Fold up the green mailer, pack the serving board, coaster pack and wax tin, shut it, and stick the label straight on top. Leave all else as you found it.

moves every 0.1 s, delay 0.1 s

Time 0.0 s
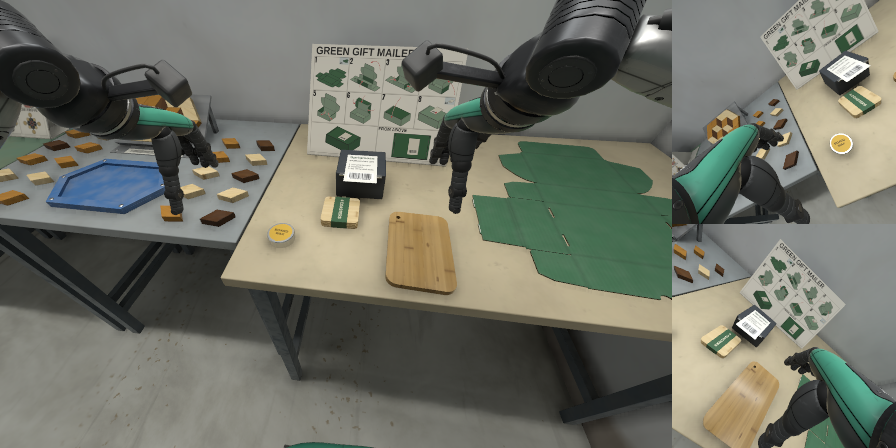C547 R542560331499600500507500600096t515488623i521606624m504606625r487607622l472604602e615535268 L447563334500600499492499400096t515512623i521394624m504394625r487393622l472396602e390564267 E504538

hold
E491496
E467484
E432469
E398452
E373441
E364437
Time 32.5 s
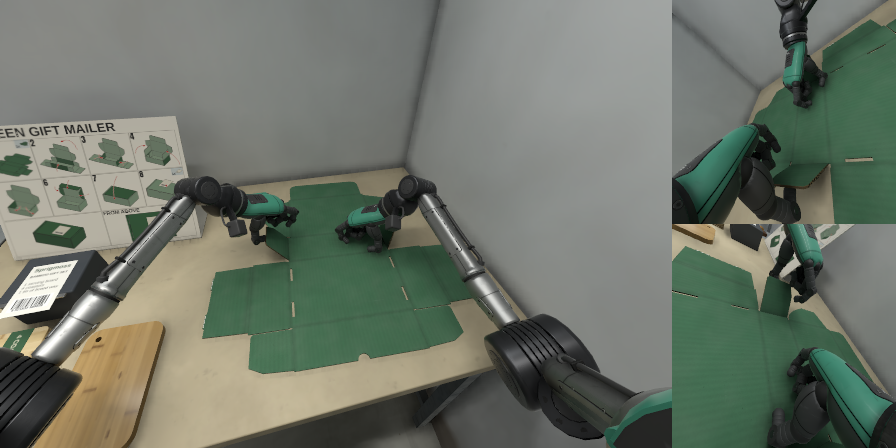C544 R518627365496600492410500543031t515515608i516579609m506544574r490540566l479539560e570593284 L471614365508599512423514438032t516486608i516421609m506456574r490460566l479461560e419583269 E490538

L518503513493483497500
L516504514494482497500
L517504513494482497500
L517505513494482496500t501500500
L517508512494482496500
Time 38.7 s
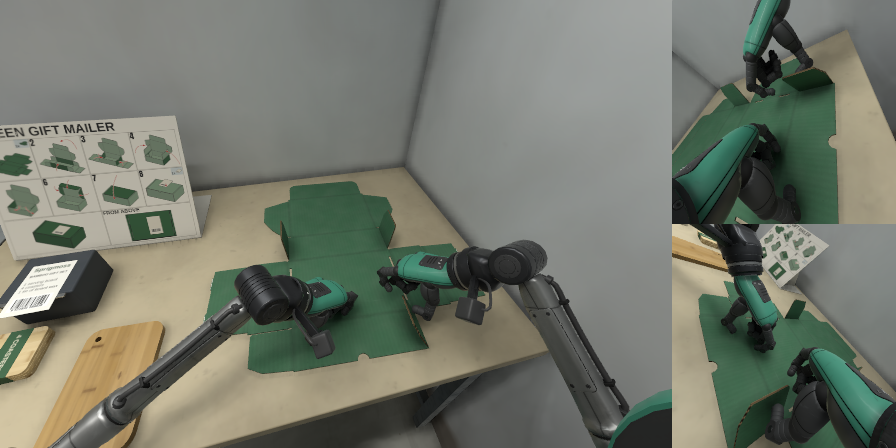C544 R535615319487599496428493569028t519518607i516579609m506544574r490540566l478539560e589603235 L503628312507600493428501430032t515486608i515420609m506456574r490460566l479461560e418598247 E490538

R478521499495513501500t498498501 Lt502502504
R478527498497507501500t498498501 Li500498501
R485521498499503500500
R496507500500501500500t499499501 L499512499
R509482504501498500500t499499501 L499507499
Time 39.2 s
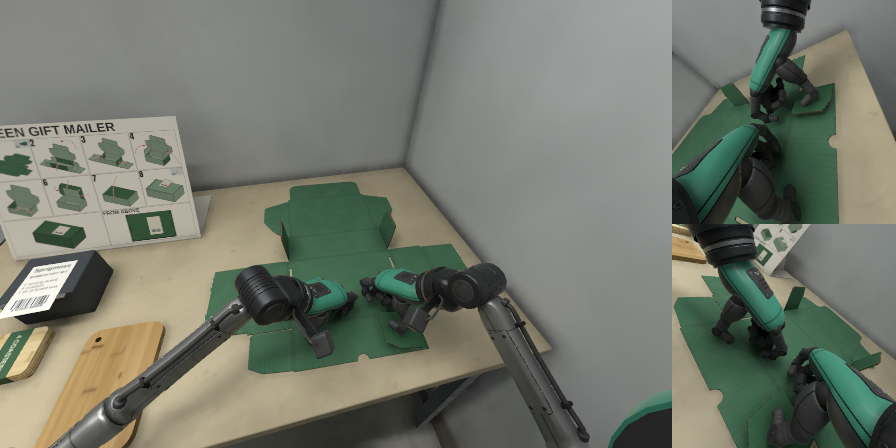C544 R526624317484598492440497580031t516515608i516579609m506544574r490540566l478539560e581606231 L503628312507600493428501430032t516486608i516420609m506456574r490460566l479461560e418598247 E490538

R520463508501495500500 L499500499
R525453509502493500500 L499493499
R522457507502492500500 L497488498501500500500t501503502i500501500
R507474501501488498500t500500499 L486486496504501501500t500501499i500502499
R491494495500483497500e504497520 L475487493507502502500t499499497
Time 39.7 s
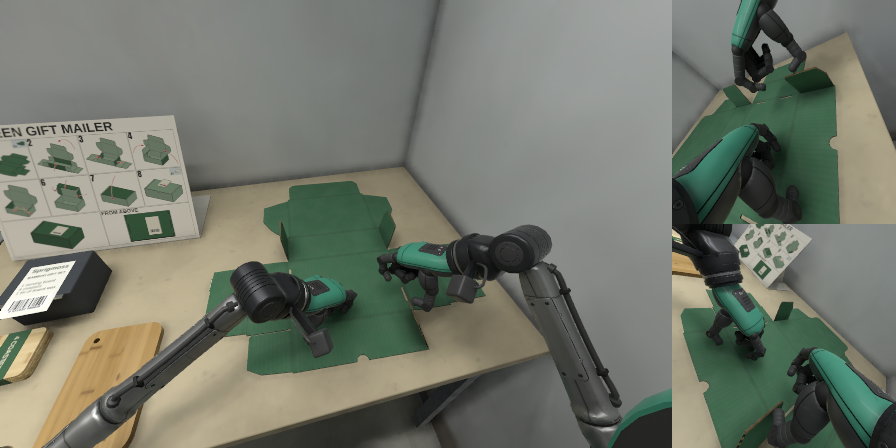C544 R534607320485599494432494573032t515515609i516579609m506544574r490540566l478539560e586604239 L502624310507600494428500430034t517487611i516419610m506456574r490460566l479461560e417597247 E490538

R482507492500480496500e501499516 L468489492509503503500
R481509492500480496500e500499514 L467490493509503503500t499499498
R483510493500482497500 L465491493508503503500
R487513494500485498500 L462493492507504502500
R492518496500491499500 L454495492506505499500
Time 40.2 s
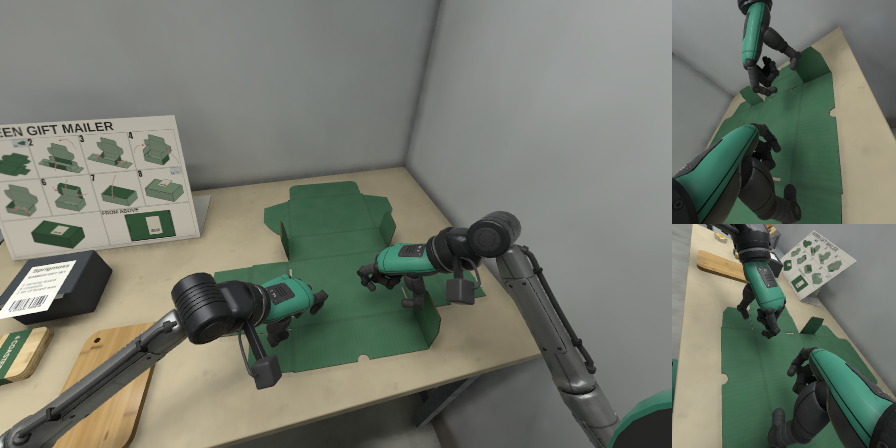C544 R526611316495599490411500546032t515515608i516579609m506544574r490540566l478539560e587603248 L484619307502600509424508435032t516486608i516420609m506456574r490460566l479461560e400590236 E490538

R497524498 L450499491505506496500
R499534499 L461513493503505497500
R500542499500500500500 L478526496501503498500
R501538500 L493528500
R501527501 L499521501
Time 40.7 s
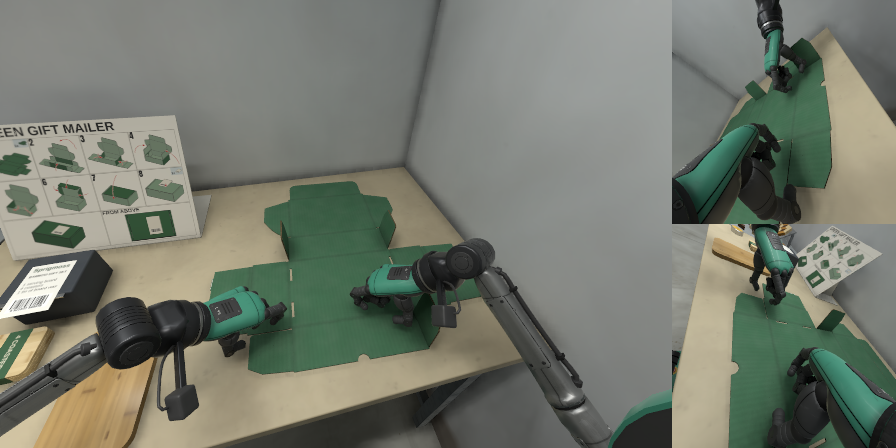C544 R526625316496599490410500543032t515515608i516579609m506544574r490540566l478539560e588603243 L469624305507599514421514441032t516486608i516421609m506456574r490460566l479461560e388579225 E490538

R500513500 L501510500
L500504500
R500513500t500499502
Rt500498502i500500502 Lt501501501
hold
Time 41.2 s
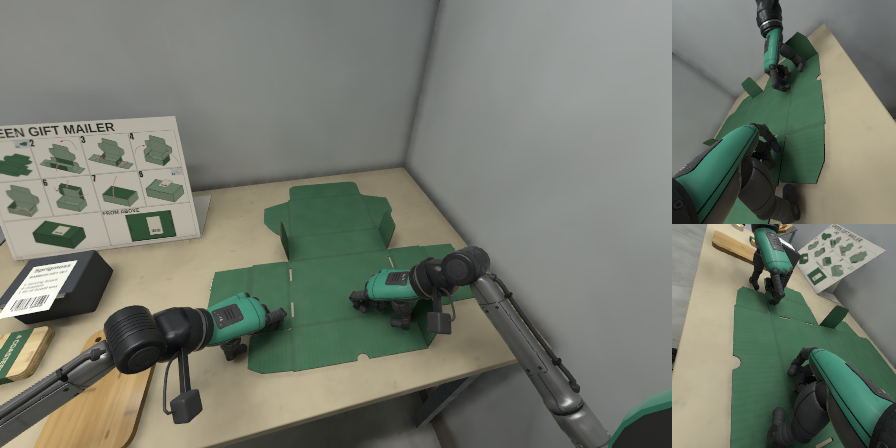C544 R526627316496600491410500543031t516516607i516579608m506544574r490540566l478539560e588603243 L468628305507599514421514441031t515485607i516421609m506456574r490460566l479461560e388580224 E490538

Rt499498502
Lt501501502
Ri499501502 L501503502
Rt499498503 L501505503t501502502
Ri499501503 L503505504
Rt499497503 L505506504
L507506504
L508506503
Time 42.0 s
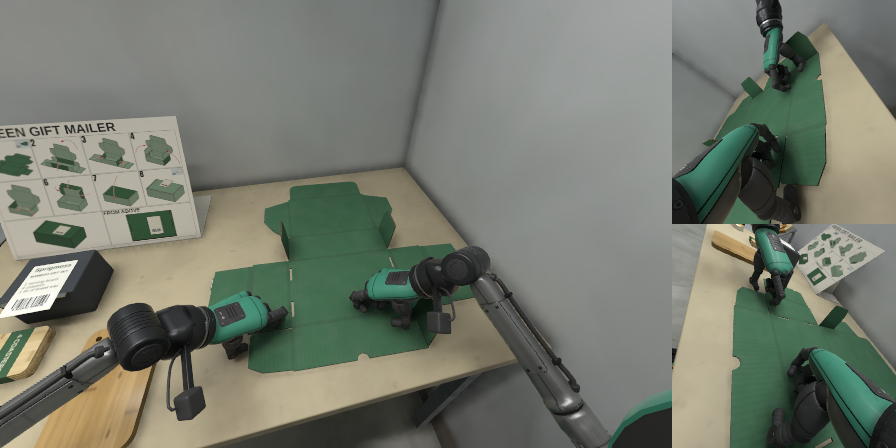C544 R526627317496600492410500544031t516515607i516578609m506544574r490540566l478539560e588603243 L470628306506599514421514441032t515486608i516421609m506456574r490460566l479461560e390581226 E490538

Ri499502502 L508506503
Rt499498503i499503502
L506501503t503498501
L506492503t503497501
Ri499504503 L509482503t504496500
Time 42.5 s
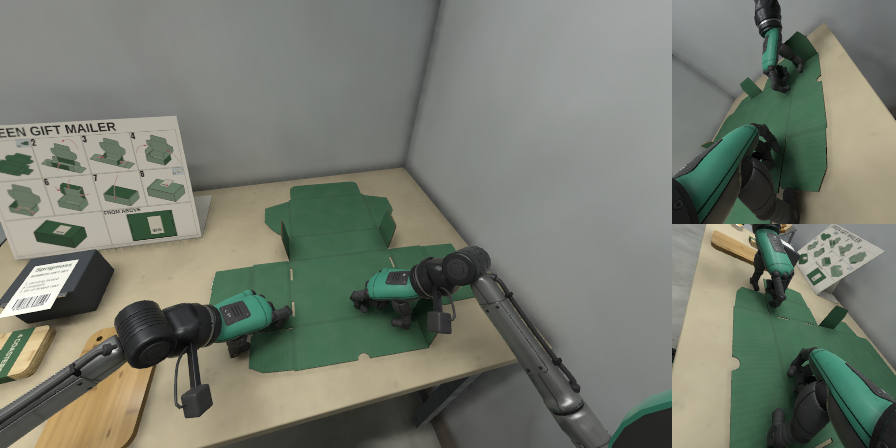C544 R526627317496600492410500544031t516514608i516578609m506544574r490540566l478539560e588603243 L471627307506599514420513441035t514488609i516421609m506456574r490460566l479461560e391582227 E490538

Rt499498504 L514472504
Ri499505503 L522470505499499498500t504493498
L531474507497496497500t505492497
L536484509495492496500t506490496
Ri499506502 L535495510494486496500t507489496
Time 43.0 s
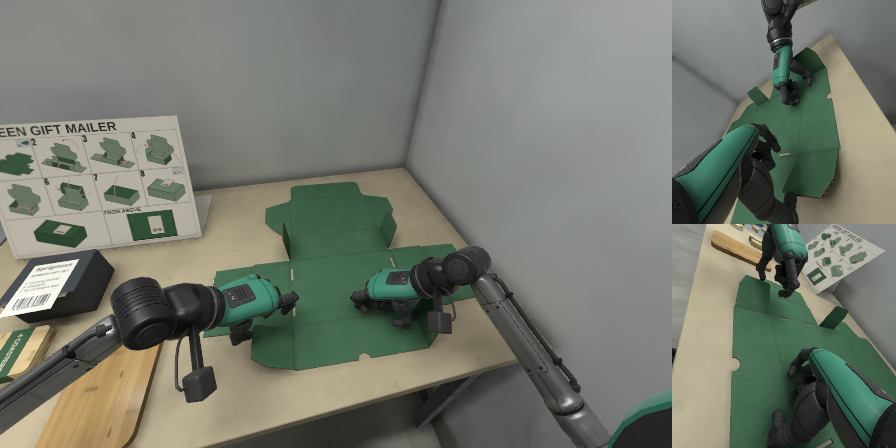C544 R526627317496600492410500544032t514513608i516578609m506544574r490540566l478539560e589603243 L478614308507599512422512438037t512490610i516421609m506456574r490460566l479461560e396586235 E490538

L532507510493482495500t508490497
L529516510492480494500t509491498
Rt502499503i499505502 L522507510494480495500
Rt501499504 L518504507494480495500t502498500
L518505506495480495500t501500501
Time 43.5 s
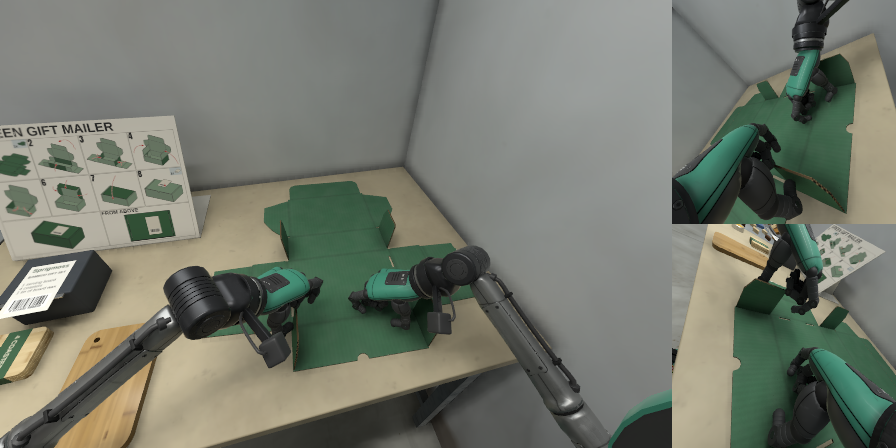C544 R525627316495600491410500543032t515514608i516580609m506544574r490540566l478539560e588603242 L489615310511599503442508419027t519480606i516421609m506456575r490460566l479461560e406594239 E490538

Rt501499504 L519510507494480495500t500502501
Rt502499504i498505502 L521517507495484496500t499502501e525512502
L523526507497490498500t498503501
L520525505499496499500t498503501
L511515503t498503501
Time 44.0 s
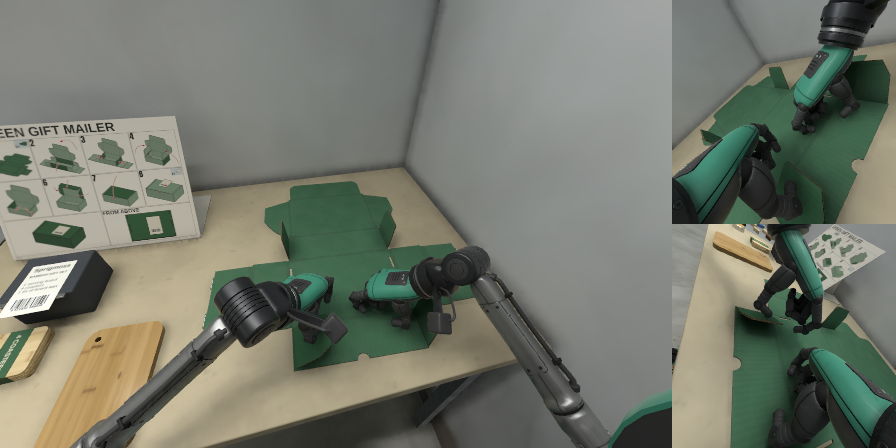C544 R525627316496600491410500543032t515514608i516580609m506544574r490540566l478539560e588603243 L501623313517598498468504405029t518483607i516421609m506456575r490460566l479461560e421602240 E490538

Rt503499504 L497494503
L485474501501503501500t499502501
L477459501501505501500
L475454501501506501500t499501500
R501510500i498504503 L474461502503507502500
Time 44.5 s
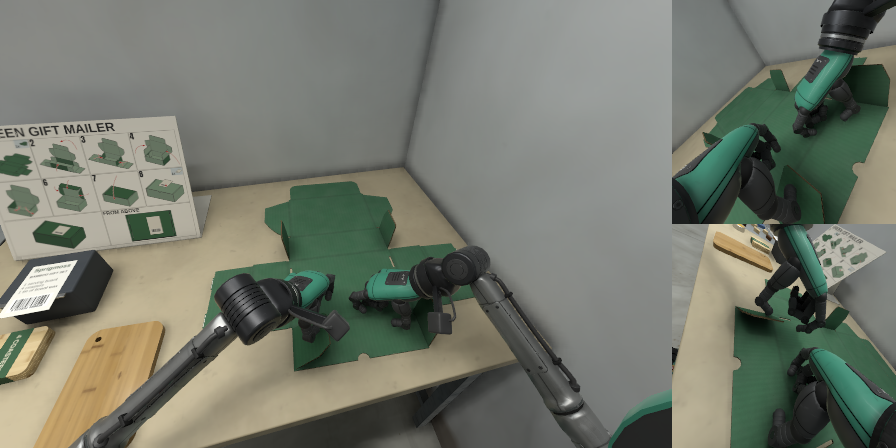C544 R525627316496600491410500543032t515514608i516580609m506544574r490540566l478539560e588603243 L497616313517599499465505406032t516486609i516421609m506456575r490460566l479461560e418600242 E490538

R500504500t504499503 L472476503506510505500
R500497500e497502499 L471488504509512508500t500499500
R499491500 L470493505510512510500
R498487506501499500500 L469495505510512509500
R497486516502495500500t498501498i500498498 L467499506508513506500
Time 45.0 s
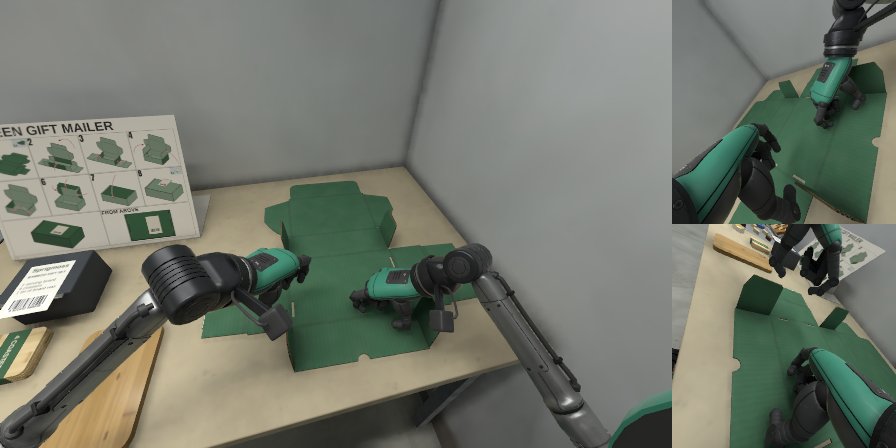C544 R525625315496599490410500543035t518513611i515583612m506544574r490540566l478539560e587603243 L482604314506599510447512416032t515485608i516421609m506456575r490460566l479461560e403591239 E490538

R496492529503490499500i501496498 L464504508505514504500
R495497543504486499500i501497498 L461509510501515502500
R494500551504484499500t499500499 L459512512500515500500
R494500553505483499500i500499499 L458512512499515500500
R495500544505485499500 L458513513500512500500
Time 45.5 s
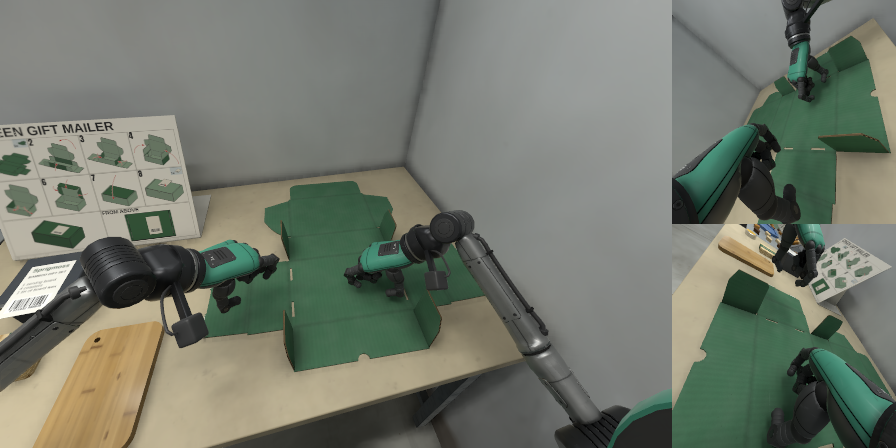C544 R523622334499600495403500523032t516515608i516580609m506544574r490540566l478539560e583599266 L463607319505599515428514432032t515485608i516421609m506456575r490460566l479461560e389579232 E490538

R497500531504489499500 L458516514500509500500
R498502517502494500500 L460523514500505500500
R499504507 L462527514
R500509501 L472531512500501500500
R501515499 L487533506
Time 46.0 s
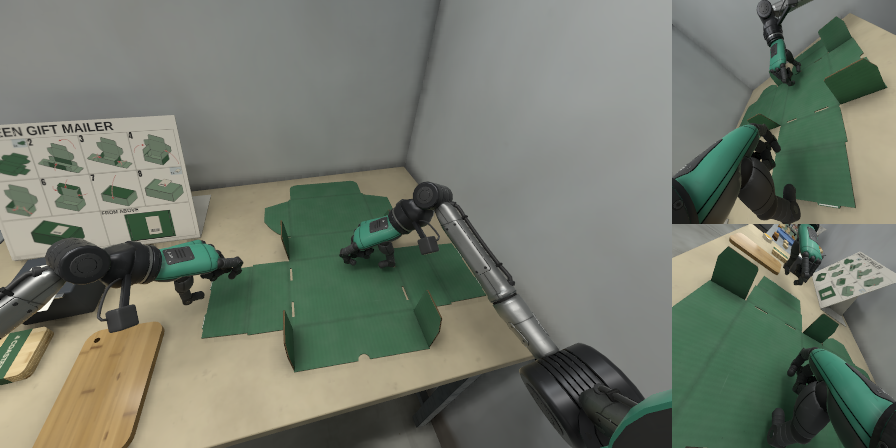C544 R522623346500600499400500510032t516515608i516579609m506544574r490540566l478539560e580596274 L443617326507599514421514441032t515485608i516421609m506456575r490460566l479461560e387577230 E490538

R500519499 L498530501
R500520500e495505494 L501522499
R501517500 L501512500
R501517499
Ri500500502 Lt501501500
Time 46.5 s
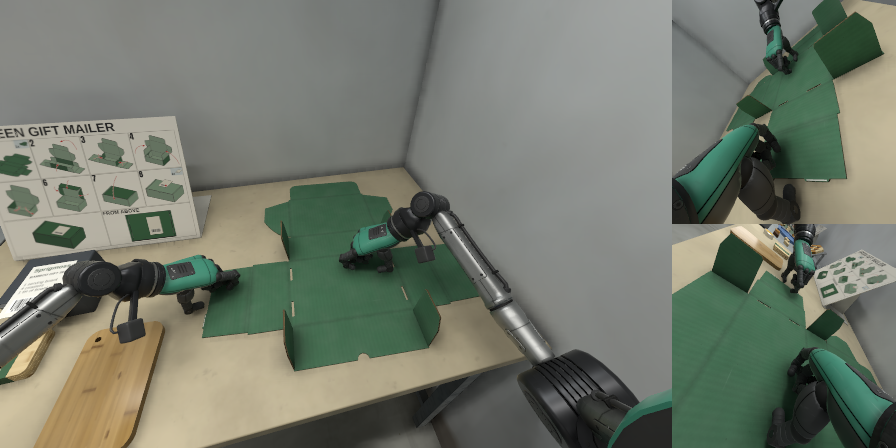C544 R522627347500600501401500510031t516515607i516579608m506544574r490540566l478539560e578598274 L441628328507599515420514441031t515485608i516421609m506456575r490460566l479461560e389580231 E490538

hold
Rt500499502
Rt499499502 Lt501501501
Rt499498502i499500503
R500517500 L501504502t501502502
L504505502t502502502
Rt499498503i499501504 L507506503
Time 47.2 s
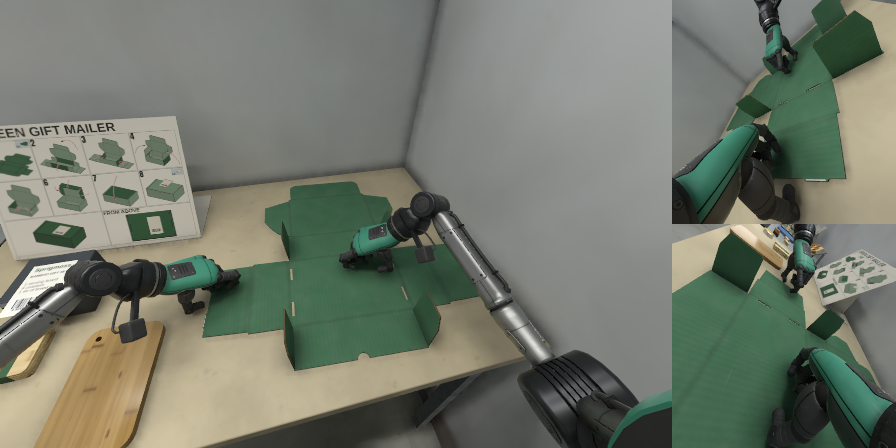C544 R522627347500600501401500510031t516515607i516579608m506544574r490540566l478539560e579598274 L441628328507599515420514441032t515485608i516421609m506456575r490460566l479461560e389580231 E490538

L511507504
L514507504
L511507503
Ri499503504 L507505502t503500502
L505500502
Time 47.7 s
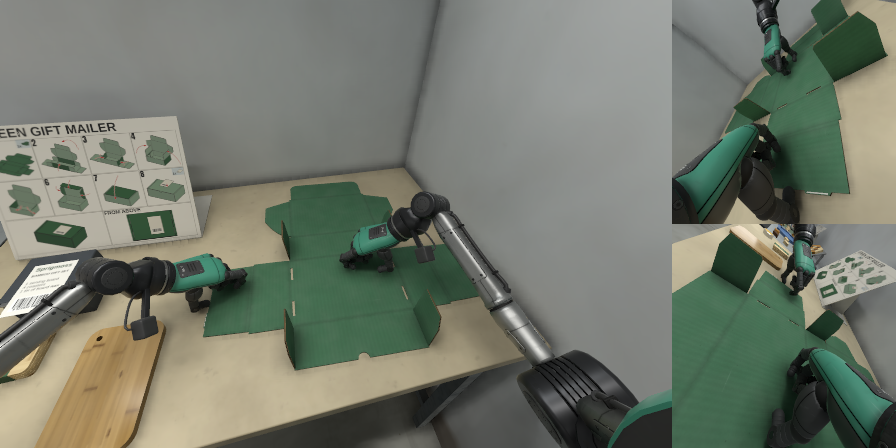C544 R522627347499600501401499511032t516514608i516578608m506544574r490540566l478539560e579598274 L445628329506599514420513441034t514487608i516421609m506456575r490460566l479461560e391581233 E490538

Ri499504503 L505493502t505499501
Rt499500503 L506487502
Ri499505503 L507484502t505497499
Rt498500503 L507489502t506496499
Lt506496498
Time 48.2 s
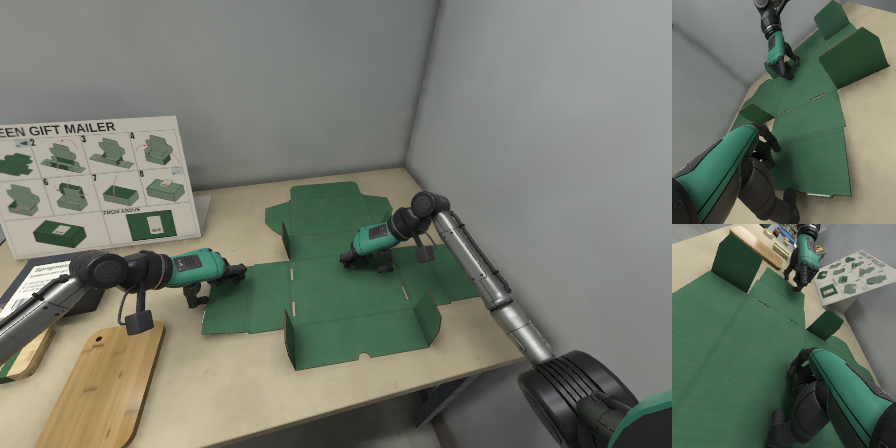C544 R522627347499600501401499510032t516514608i516578608m506544574r490540566l478539560e579598274 L446623328506599515420514441035t514488610i516421609m506456575r490460566l479461560e390580233 E490538

Lt506495498
Ri499506503 Lt506495497
Ri499506504 Lt506495497
L509496503
Ri499507504 L514488503t506495498
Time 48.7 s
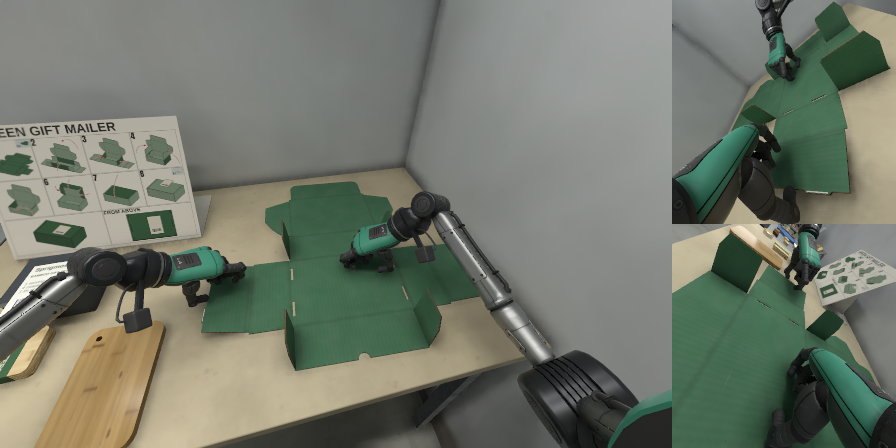C544 R522627347499600501401499511032t516514608i516578608m506544574r490540566l478539560e579598274 L446622328506599514420514441033t515486608i516421609m506456575r490460566l479461560e390580233 E490538

Rt498500504 L520482504
L525482505499499499500t506495498
Ri498508504 L527485505499501498500
Rt498501503 L528489504499505497500
L526494503498510495500t506496499
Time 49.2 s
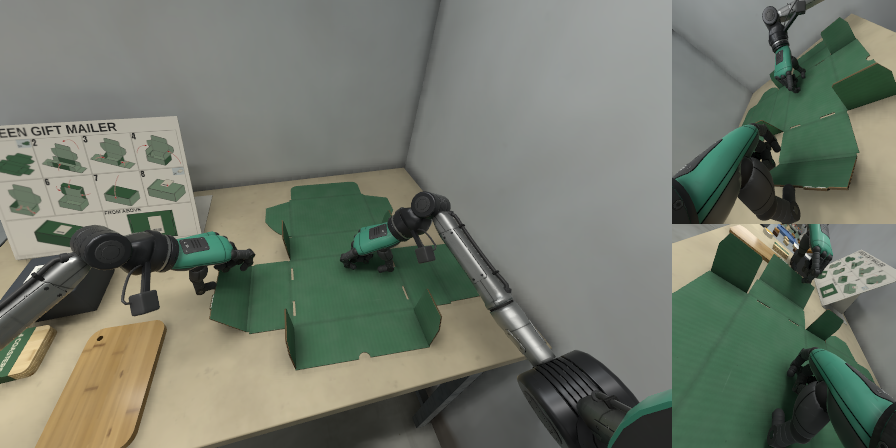C544 R522627348500600502401499511031t516515608i516578609m506544574r490540566l478539560e579598274 L454612330508599514419514444030t516483607i516421609m506456575r490460566l479461560e392580239 E490538

Ri498508503 L521495502497514493500t505498500
L514488502497515491500t501500501
Ri499508503 L513485502498514489500t500500501
L516482503499510490500t499500501
Rt498499503 L521478505501505491500t499500501
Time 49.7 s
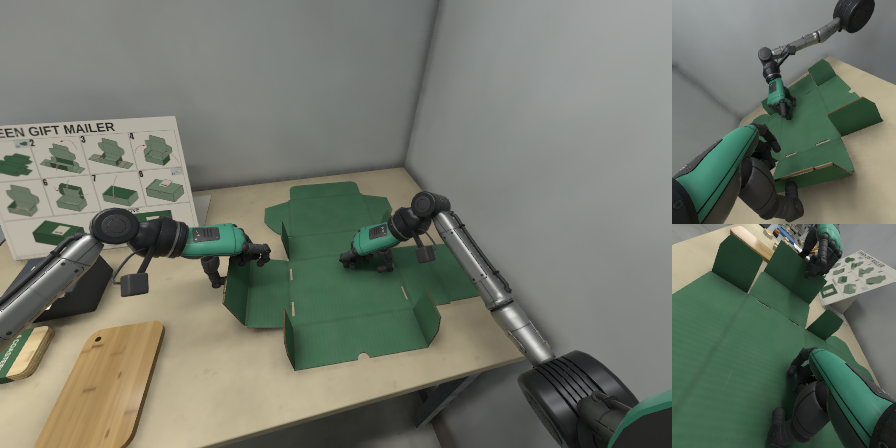C544 R522627347499600501401499510031t516515608i516579609m506544574r490540566l478539560e579598274 L463605329525597508411526463030t519484608i516421609m506456575r490460566l479461560e395582245 E490538

L525476506502502492500t499500501
Rt498498503 L529478508502500492500t499500501
L531482508502499492500t498500500
L533485509503499492500
L534489509503500493500
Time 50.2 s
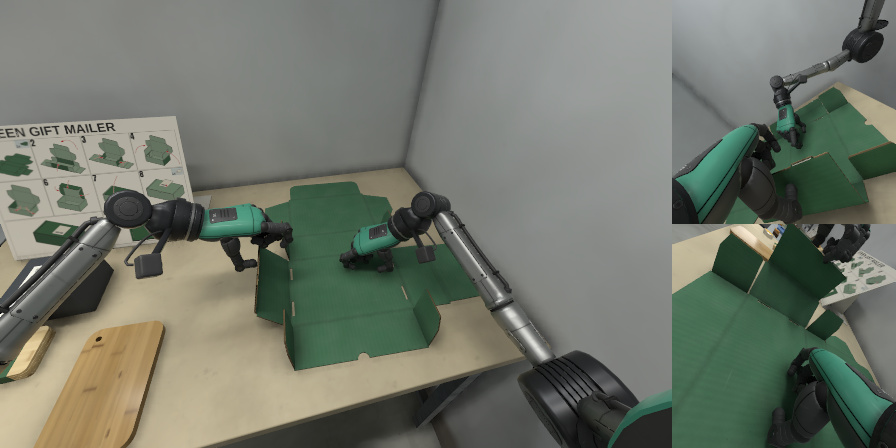C544 R522627347499600501401499511031t516515608i516579609m506544574r490540566l478539560e579598274 L477594331538592511415539465032t517486609i516421609m506456575r490460566l479461560e401585250 E490538

L535493509502500494500t499499500
Rt498497503 L536499510501500495500t499499500
L537503510
L530505508t499499499
L516503506
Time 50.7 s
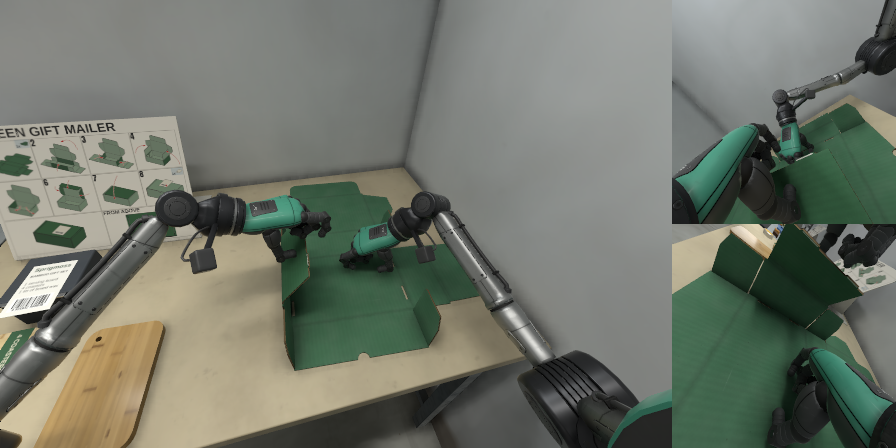C544 R522627347499600501401499511031t516515608i516579609m506544574r490540566l478539560e579598274 L495593333544589513417545467032t515485608i516421609m506456575r490460566l479461560e410588257 E490538

L493499501500498502500
L470493495498496504500
Rt498497502 L457489489496494507500
Ri498508504 L456487485495493509500t500501501
L463488482493492511500
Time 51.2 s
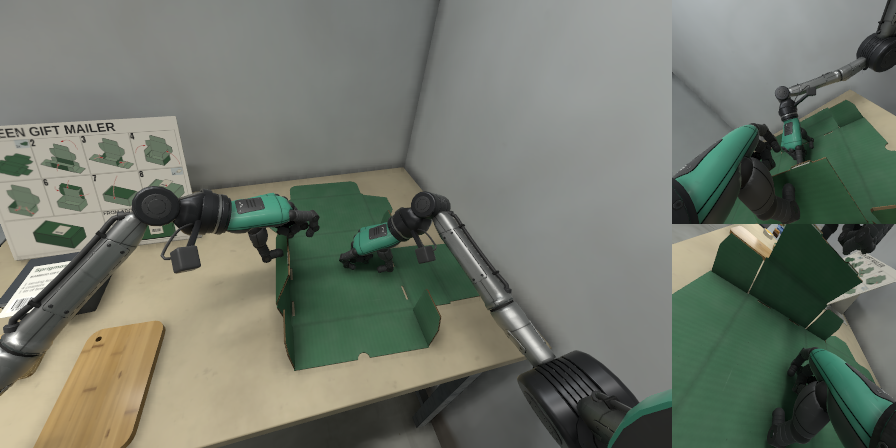C544 R522627347499600501401499510031t516515608i516579608m506544574r490540566l478539560e579598274 L484589330537592513417539461031t515485608i516421609m506456575r490460566l479461560e404585253 E490538

Ri498509504 L470488479491491513500
L490496479491490511500t501500500
L518508483493490507500
L541519486495491503500
L549521488496491502500
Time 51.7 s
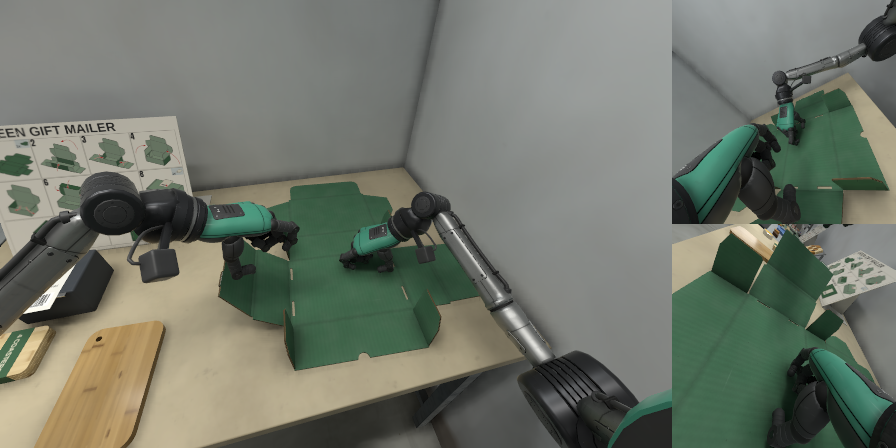C544 R522627347499600501401499510032t516515608i516579608m506544574r490540566l478539560e579598274 L480588319520598506420520444032t516485608i516421609m506456574r490460566l479461560e395579249 E490538

Ri498510505 L550521488497491501500
L549521488497490501500
L548523487498490501500
L547525486499489500500
Ri498511504 L545526484501489499500
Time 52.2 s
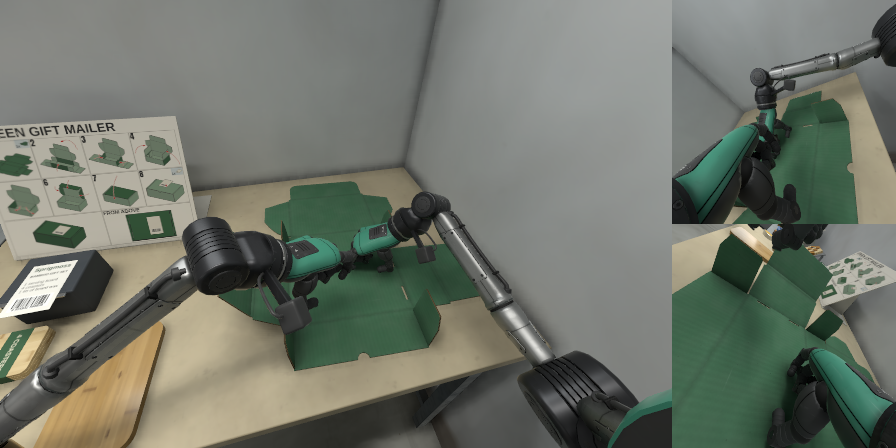C544 R522627347499600501401498510032t516515608i516579609m506544574r490540566l478539560e579598274 L506600310516599505431515429032t516485608i516421609m506456574r490460566l479461560e412590256 E490538

L544528483503488498500
L542529483504488499500
L539532485504488499500
Ri498511504 L531537490502490501500
L522546496501492503500e521512488
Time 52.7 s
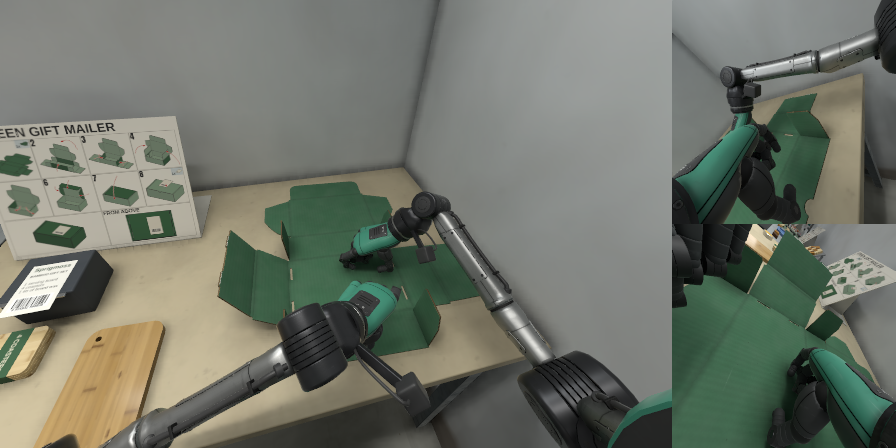C544 R522627347499600501401498510031t516515608i516579609m506544574r490540566l478539560e579598274 L525613302517598512446520418032t516485608i516421609m506456574r490460566l479461560e426600251 E490538

Ri498511504 L512543501500495504500
L504532504
Ri498512504 L500517504
L498508504
hold
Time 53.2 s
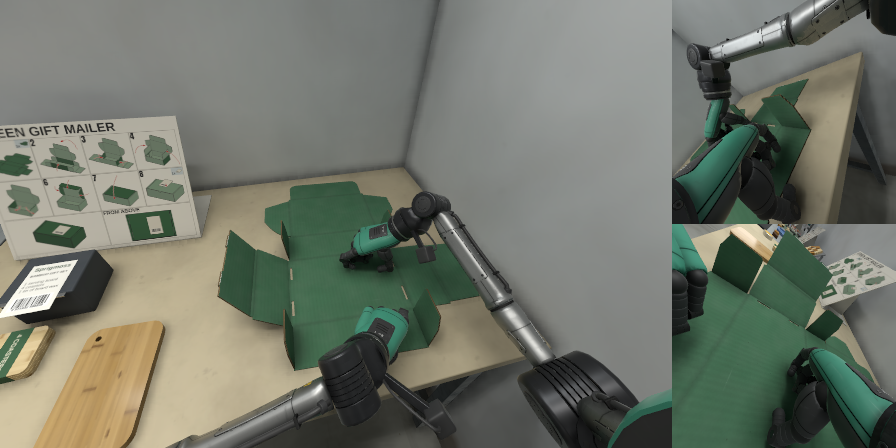C544 R522627347499600501401498510031t516515608i516579609m506544574r490540566l478539560e579598274 L529627302512598514450518415031t516484607i516421609m506456574r490460566l479461560e432604247 E490538

Lt500501501
Lt500502501
Lt500502502
hold
Rt497496502
L498506506t500502502
L498506509
L497506513
R500518500 L496506516
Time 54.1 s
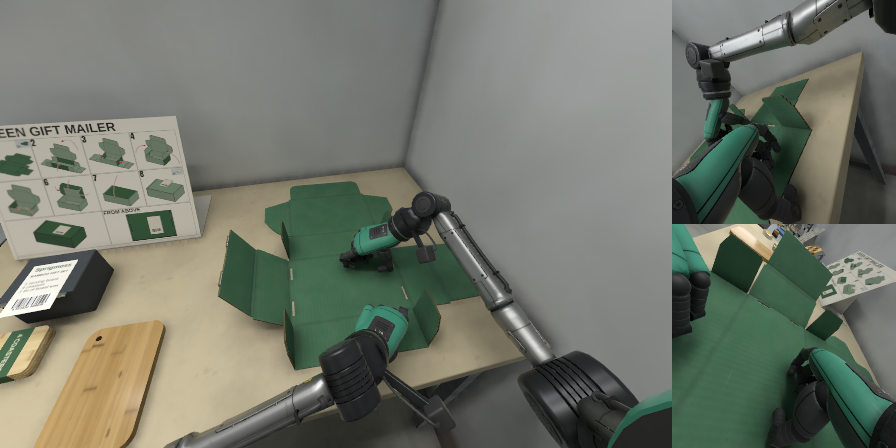C544 R522627347499600502401499511031t515515608i516579609m506544574r490540566l478539560e579598274 L529627303512598513450517415033t517486608i516421609m506456574r490460566l479461560e433603248 E490538

Rt498496502 L496507513t498501502
L497505509
L497494508t496499501
L497483510500499500500t495499501
L496477513497494499500t494497500
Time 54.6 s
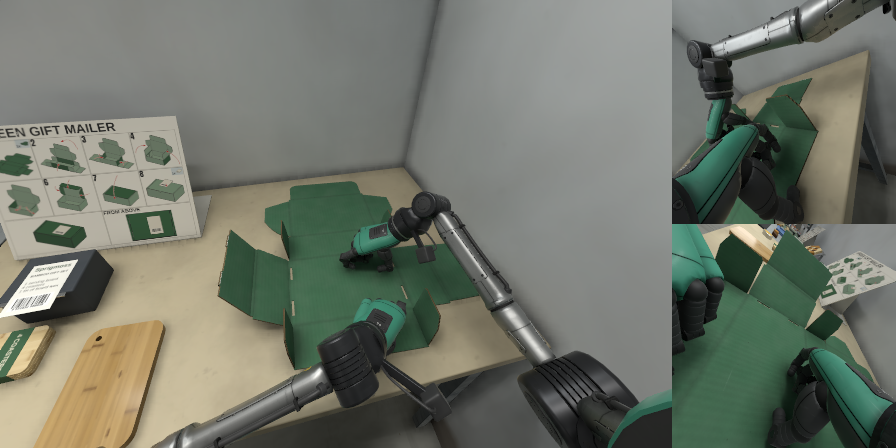C544 R522627347499600501401498511031t515515608i516579609m506544574r490540566l478539560e578598274 L529624305512598513450517415036t519489610i516421609m506456574r490460566l479461560e433603249 E490538

L493478516494488498500t493496498
Rt498495501 L492482519493485497500t492494497
L493486518492484496500t499498498e514498507
L492489519492484496500t503500499
L492492520492484495500
